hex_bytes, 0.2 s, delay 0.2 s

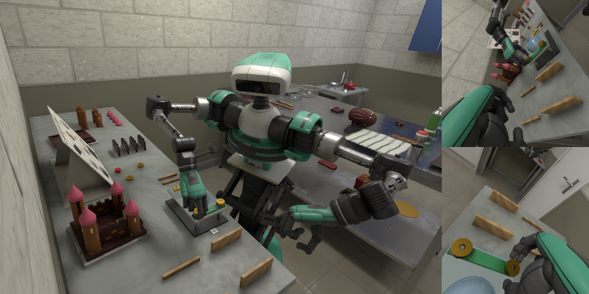R -40 568 659, -1 100 0, 43 1 -90, 36, tips 15 21 124, 24 72 125, 7 72 125, -10 41 66, -22 39 59. L 197 471 441, -35 91 -23, 80 16 -57, 16, tips 17 -26 107, 17 -69 108, 6 -44 74, -10 -40 66, -21 -39 60. Base. Camera 658, 3 45 89, 100 -7 0

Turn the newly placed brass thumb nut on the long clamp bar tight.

7F97FE7FC8058073539FA800800800800800800800800800800800800800800800800800800800800800D69800800800800800800800800800800800800800800800800800800
